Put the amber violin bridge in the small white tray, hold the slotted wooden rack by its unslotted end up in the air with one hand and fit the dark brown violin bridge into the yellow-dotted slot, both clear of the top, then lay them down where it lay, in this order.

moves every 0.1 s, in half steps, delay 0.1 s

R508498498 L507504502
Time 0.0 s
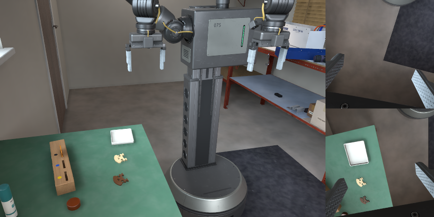C524 R490561477499600503596500529110e458473521 L595555466499600499596501527110e648468519

R511492487 L513506494
R510506491e464548514 L510516497e412530494
R509526496e462566514 L506530500e412544496
R508538498e462580514 L507542502e414558496
R508548498e461588510 L507552502e417566491
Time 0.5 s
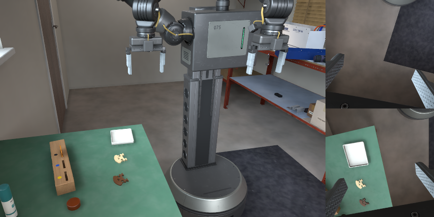C524 R490565476499600502596500529110e459477522 L595560466499600500596501527110e647473519

R508556498e458594507 L506562500e418570489
R509552496e458592507 L506558500e416568489
R509546496e461588508 L506552500e417564493
R510540497e462584512 L507546502e418562495
R508540498e462584512 L507546502e418562495
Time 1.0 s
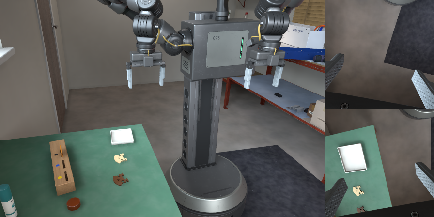C524 R490578476499600502596500529110e458489521 L595573466499600500596501527110e647485518

R508542498e462586512 L507546502e418562495
R508546498e461588510 L506550500e420562494
R508544498e461586510 L506550500e420562494
R508542498e463584510 L506548500e420560494
R508540498e463582510 L507546502e422560496
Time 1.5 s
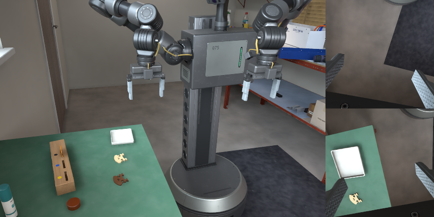C524 R490589476499600502596500529110e458501521 L595585466499600500596501527110e647497518

R508540498e463582510 L507544502e422558496
R507540496e463582510 L507544502e422558496
R507534496e466578513 L506538500e421556498
R508524498e467572515 L506528500e421550500
L505514503
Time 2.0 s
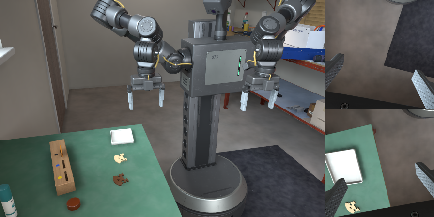C524 R490599476500600502596500529110e458511522 L595594465499600500596501527110e646507519

hold
hold
hold
L506506500
hold
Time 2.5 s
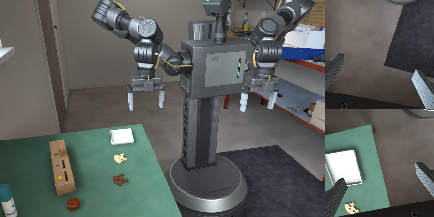C524 R490599476499600502596500529110e458511522 L595594466499600500596501527110e646507519

R498500492501494504497e478526504
R483500484505482511500e500504494
R472500474507474519495e516494481
R467500469508468521500e518498473
R465502470508468521497e512506468
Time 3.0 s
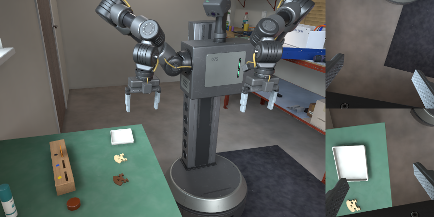C524 R484599472488599506589508544104e467505518 L595594466499600500596501527110e646508519

R465500470508468521500e509512464
R465500470508468523497
R465500470508468523500
R467500469510466522497
R467500467510466520500
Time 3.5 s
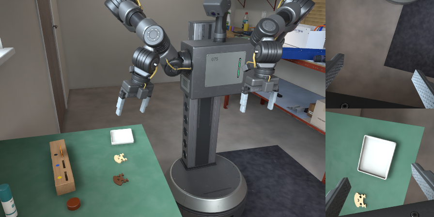C524 R473599464468594507570519569095e478502509 L595594466499600500596501527110e646508519

R467502467508468521497
R465502470508468521500
R467500467508468523497
R468500467508468523500
R468498467508468521500
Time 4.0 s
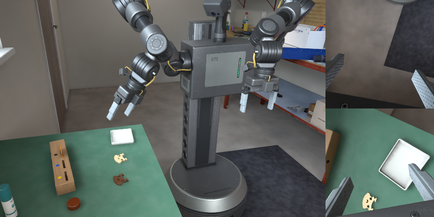C524 R463599456449586503544524587089e486502502 L595594466499600500596501527110e646508519

R467500467510466520500
R467500467510466520495
R468500467508468521500e458546476
R468500467508468521497e447552479
R468502467510468520500e449548480
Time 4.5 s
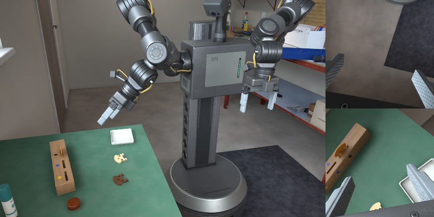C524 R453599448435575492513521597081e488505497 L595594466499600500596501527110e646508519

R468500467510466522497e458542482
R470498466508466523500
R472498466508466521497
R472500466510468520500e436552492
R472502464510468520497e424558495
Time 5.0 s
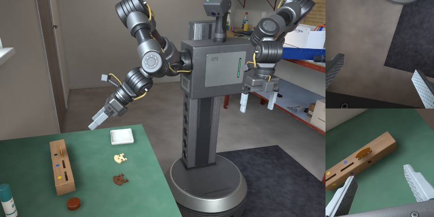C524 R444598439426563478481512597075e487508494 L595594466499600500596501527110e646508519

R470504465510468520500
R468512467507468519500
R468528467507472517500
R472540472506480513500e418578495
R481544482e420582494
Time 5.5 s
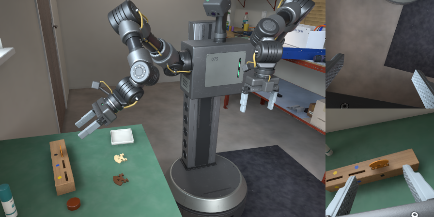C524 R434603430424553463457500590072e479516492 L595594466499600499596501527110e646508519

R490538492500498500497
hold
R509506502
hold
hold
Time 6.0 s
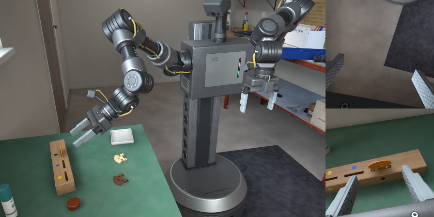C524 R432607429424553462456500590069e476520491 L595594466499600500596501527110e646508519

hold
hold
hold
hold
hold
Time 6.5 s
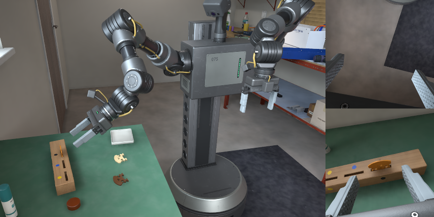C524 R432607429424553462456500590069e475520491 L595594466499600500596501527110e646508519

R509504502
R511504503
R513504503
hold
hold
R509504502
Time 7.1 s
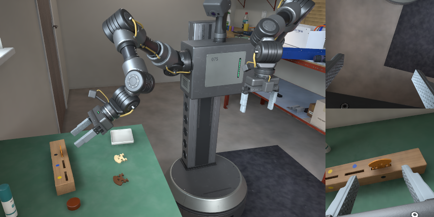C524 R433607429424553462456500590069e476520491 L595594466499600500596501527110e646508519

hold
R504506501500500500497
R490514494500500500497
R474524486
R467530484502502499497
R467530484501502498496
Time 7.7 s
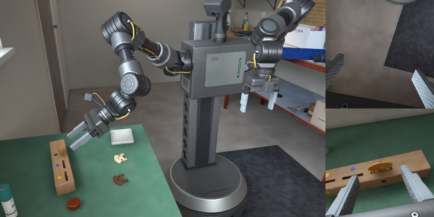C524 R427611427423553463456500590064e473524490 L595594466499600500596501527110e646508519

R474526486
R483520492
R495512497
hold
hold
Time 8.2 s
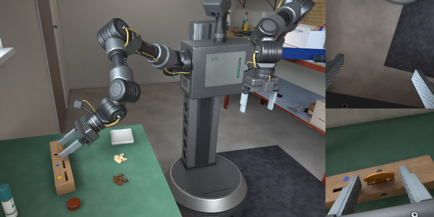C524 R422614424424553463457500590062e470527490 L595594466499600500596501527110e646508519

R509504502500500500480
hold
hold
hold
hold
R509494504
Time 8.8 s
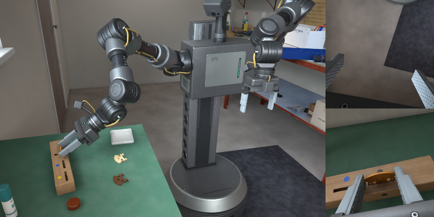C524 R422615424424553463456500590047e470527490 L595594466499600500596501527110e646508519

R509482504501500498494
R512468505
R515458509504500493500
R525466518508500483500
R537488530514500474500
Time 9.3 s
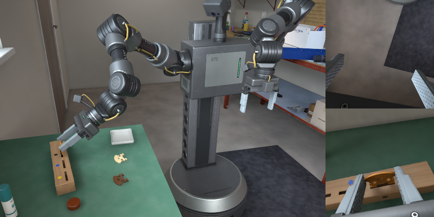C524 R423607425425556463456500590047e469521495 L595594466499600500596501527110e646508519

R545508538518500466500
R547516537519498464500
R550518539521498463500
R550516541521498463500
R552512540519498464500
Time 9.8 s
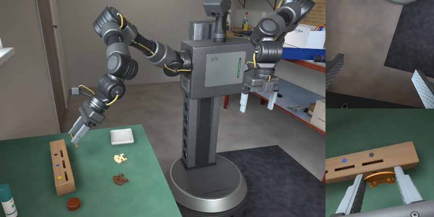C524 R433609435447581474454498589047e463518505 L595594466499600500596501527110e646508519

R552512540519500462500
R552512540519500464500
R550512541521498463500
R550512541521498463500
R552510540521498461500
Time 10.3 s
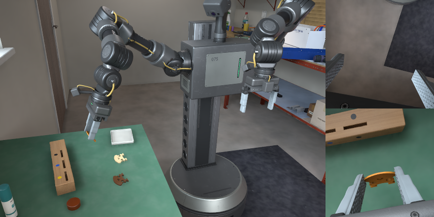C524 R443611444472595487452498588047e457520512 L595594466499600500596501527110e646508519

R552510540519498464500
R552508540519500464500
R552510542521500463500
R552508542521498463500
R552508542521498463500e493528481
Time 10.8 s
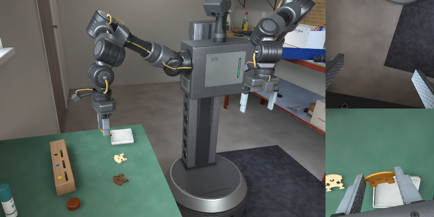C524 R454613454503600503450499587047e453524514 L595594466499600500596501527110e646508519

R554506541521498463500e497524480
R552506542521498463500e495530474
R552512542519498464500e490542472
R542524532516500473500
R526536520510500485500
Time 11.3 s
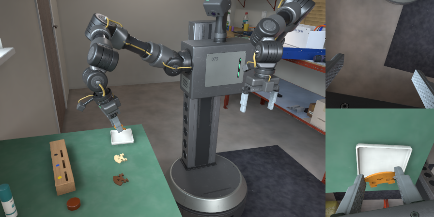C524 R465615464532593519448500586047e450528515 L595594466499600500596501527110e646508519

R515532510
R510518506
R509506504
hold
hold
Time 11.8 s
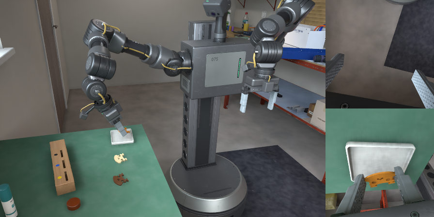C524 R466620465536591522448500586047e449530514 L595594466499600500596501527110e646508519

hold
hold
R507502504
hold
R507502502
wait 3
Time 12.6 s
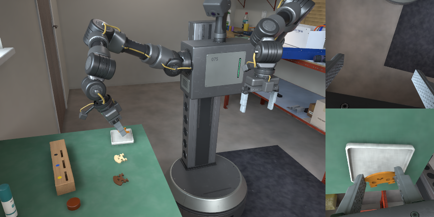C524 R466620465536591522448500586047e449530514 L595594466499600500596501527110e646508519

R510510506
R510520506499502498500
R508526506
R507524504501500498510
R509514504501500498507
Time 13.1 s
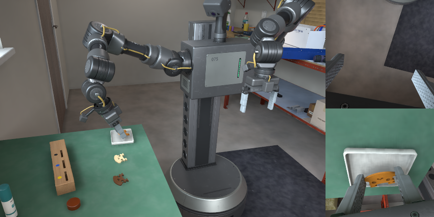C524 R466624466537591522449500586051e448533514 L595594466499600500596501527110e646508519

hold
hold
hold
hold
hold
hold
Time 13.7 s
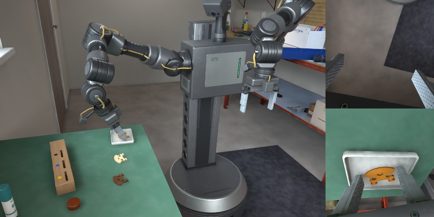C524 R466624466537590521449501586054e448534514 L595594466499600500596501527110e646508519

hold
R509480504
R510458499501500502500
R513448480496498507500
R517454456491498515503
R519474431487498522500
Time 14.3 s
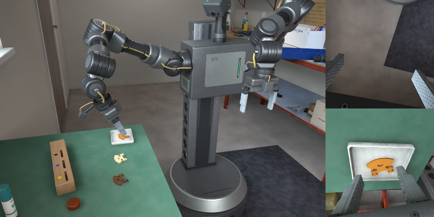C524 R466616463533592519448501586054e452526513 L595594466499600500596501527110e646508519

R520492410482496527505
R519502402481496530500
R519500400480496532500
R518498398478496533500
R518498398478496533504
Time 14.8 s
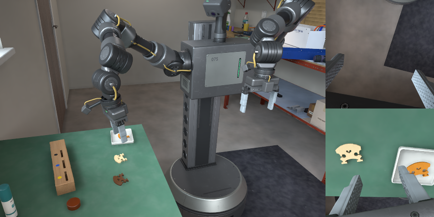C524 R469613440509599505445500584059e468519498 L595594466499600500596501527110e646508519

R518498398477496531500
R518498398477496531500
R517496400479498530500
R517494407479498530503e548548438
R513496424482498525500e528552449
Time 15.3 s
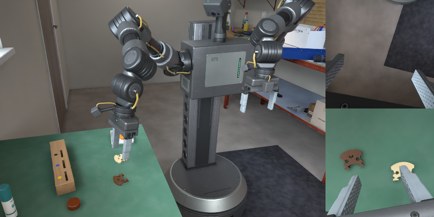C524 R473612414482598487442500582066e488520483 L595594466499600499596501527110e646508519

R509498448488498518500e507552463
R505500474
R504500493497500503500
hold
hold
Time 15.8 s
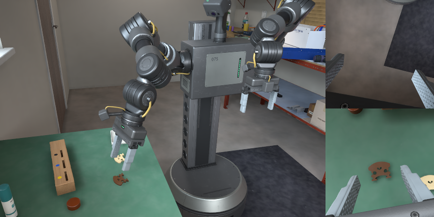C524 R474612404472594480441499581066e493522479 L595594466499600500596501527110e646508519

hold
hold
hold
R507504504
hold
R507502502
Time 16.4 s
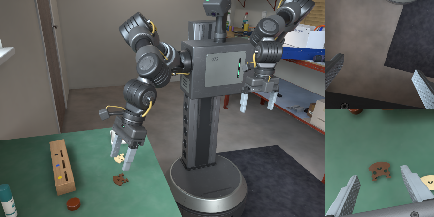C524 R474612404472594480441500581066e492522479 L595594466499600500596501527110e646508519

hold
hold
hold
R499520496
R494538491501502498496
R488550487
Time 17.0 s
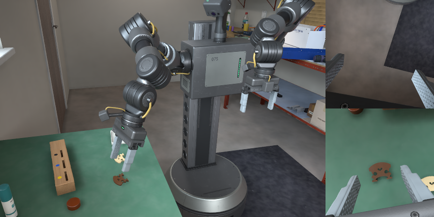C524 R473615403472594480442500581066e492525478 L595594466499600499596501527110e646508519

R490552486
R494544491500502500500
R499532498
R504524501
R505522503
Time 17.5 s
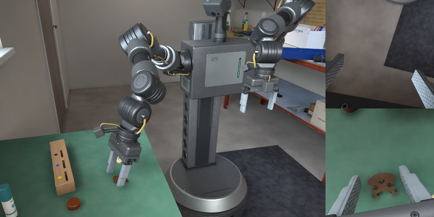C524 R470624401472594481442500582062e492531474 L595594466499600500596501527110e646508519

R505516503
hold
R507504502
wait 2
R507504502501500498480
hold
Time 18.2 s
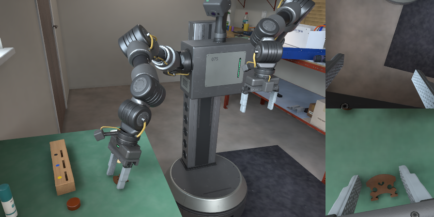C524 R470626401472594480442500582061e492532474 L595594466499600500596501527110e646508519

hold
R505504503
hold
R505504503500500500494
R505496503
R505482503
R507464502
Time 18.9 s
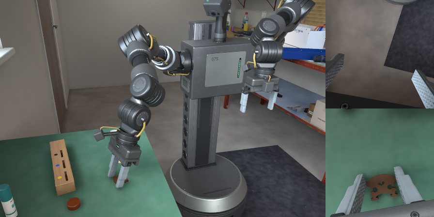C524 R470625401473594480442500582047e492531475 L595594466499600500596501527110e646508519

R507452502
R507452504
R507462502
R505478503
R505492503
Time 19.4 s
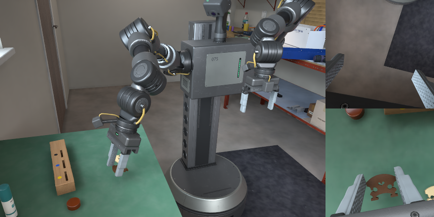C524 R470614401473594480442500582047e493526477 L595594466499600500596501527110e646508519

hold
hold
R519498508495488503500 L507502502500500500482
R532490512487476507500 L504502501500498500464
R541484516484468508500e432506531 L500500500505486505500
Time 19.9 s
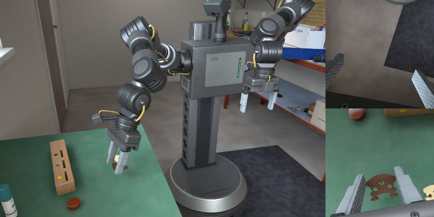C524 R471613401472593477438501578047e491523480 L595594465499600500596501527103e646508519

R545484515484466508500e423516531 L493496498513474509460
R545488513484466508500 L490494492516468512500
R545488513484466508500 L487496491516466512471
R546486517484466508500 L488496493516466512500
R548482516484466508500 L488494495516466512480
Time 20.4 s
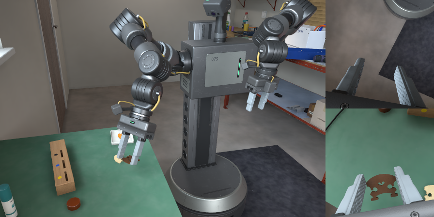C524 R481609405475586455417505556047e482518488 L591592464490599509587505549038e648513514

R548482516484464508500 L488494495518466512500
R548484516486466508500 L488494493518466512500
R548484516486466508500 L486494493516466512500
R548482516484466508500 L486496493516466512500
R548482516484466508500 L486494495516466512500
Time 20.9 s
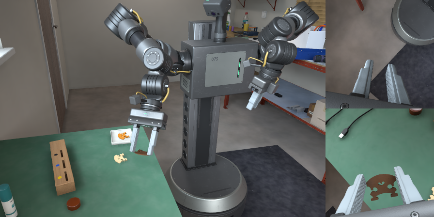C524 R492604409485576437404504528047e476515494 L587589461476595517569505573022e649519510

R550482516484464508500 L486496495516466512500
R550482516484464508500 L486494493516466512500
R548482516484466508500 L486496493518466514500
R548482516484466508500 L486496493518466514500
R548482518484466508500 L486496495516466512500
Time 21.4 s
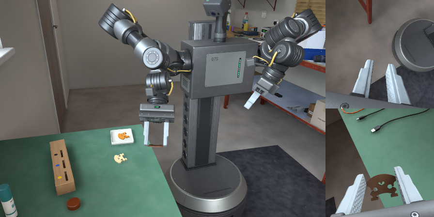C524 R503600413500565424400498498047e469517500 L582586458460589521544499590022e652526506

R550480518484466508500 L486494495516466512500
R548478518484466508500 L484494494516466512500
R548480518484466508500 L484494494518466514500
R548480518484466508500 L484496494518466514500
R548480518482466509500 L484496494516466512500e432530487
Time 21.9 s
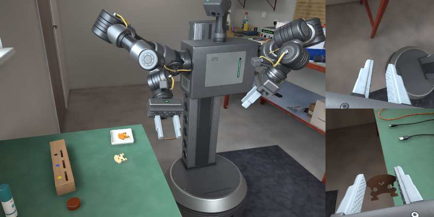C524 R514595417520554418406488469047e460524504 L577583454445581518517490598022e657533503

R549480520482466509500 L484494494516466512500
R546480519484466508500 L484494494516466512500
R546478519484466510500 L485494491516468514500
R546478519482466511500 L485494491516468514500
R546480519482466511500 L485492491518466514500
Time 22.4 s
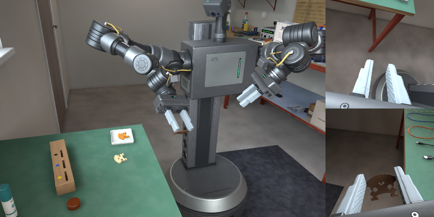C524 R525591423541544420421474445047e452532507 L572580450432573510490477597022e662543500

R547482521484466508500 L485492491516466512500
R547482521484466508500 L485492490516466512500
R545482521482466511500 L484490488516468512500
R547482521482466511500 L484490488516466514500
R547482521482466511500 L486490487516466514500
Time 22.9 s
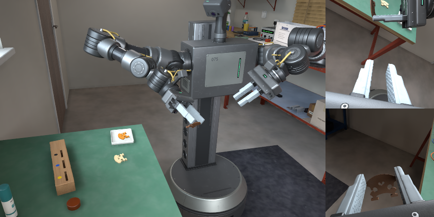C524 R536587429561537430443459429047e449538508 L568577446424565498466462586022e667551498

R547484521484466510500 L488490487516466514500
R545484521484466508500 L488490485516468514500
R543484522484466508500 L484492486514468513500
R541486520484470508500 L471504485513470511500e416510487
R536486517486474508500 L460516484511476510500e399508485
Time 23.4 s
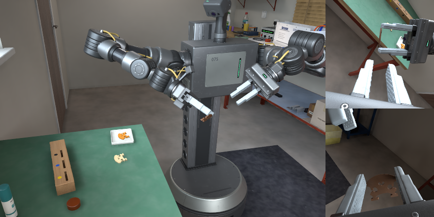C524 R548583435578533447472443423047e451537506 L563574441420557481447446565022e667559497

R525492510491484506500 L457524487508486506500
L465524493
L481516499
R504498499500500500500
hold
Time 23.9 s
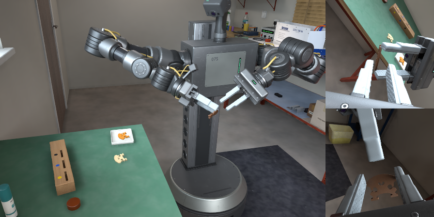C524 R551582437581533452479440423047e452536505 L555579438420556478444443560022e661563496

R503500497
hold
hold
hold
R503498495 L502504506
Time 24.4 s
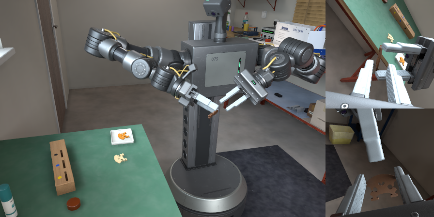C524 R551582437581533452479440423047e452536505 L555579438420556478444443560022e661563496

hold
R503498495
hold
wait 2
L492508500502500499497
L481516497
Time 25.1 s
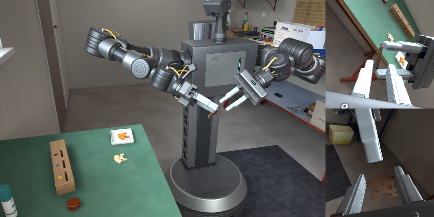C524 R550581437581533452479440423047e452536505 L555579438420556478444443560022e660563496

L472520497
L474522496
L479520499502500499500
L486516502
L491510504500500500500
